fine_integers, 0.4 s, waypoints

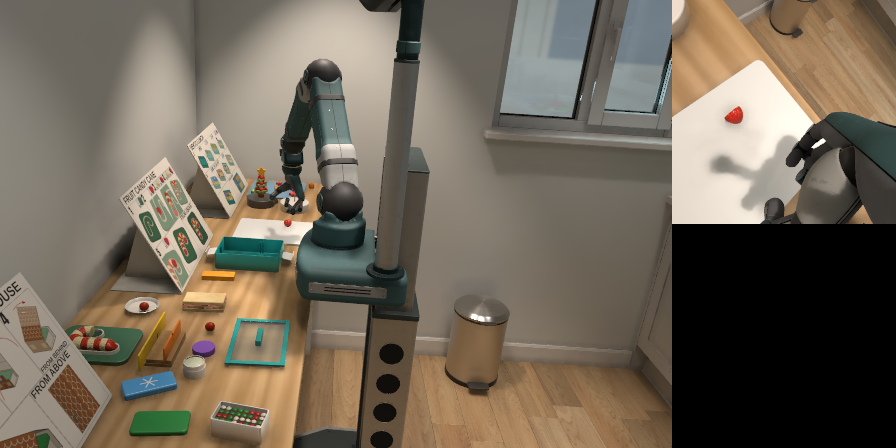R 267 -433 962, 59 9 -80, -79 -11 -60, 24, tips 16 19 107, 17 74 108, 6 44 75. Base. Camera 31 1397 1621, 2 -93 -36, -100 -5 6
26703,-43268,96193,-19617,16984,-5640,2413,1621,1945,10658,1662,7361,10786,612,4356,7459,0,0,0

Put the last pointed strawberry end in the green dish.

25859,-52292,92117,-18866,18038,-6044,2378,1623,1939,10651,1656,7357,10811,613,4356,7481,-6,-1,2
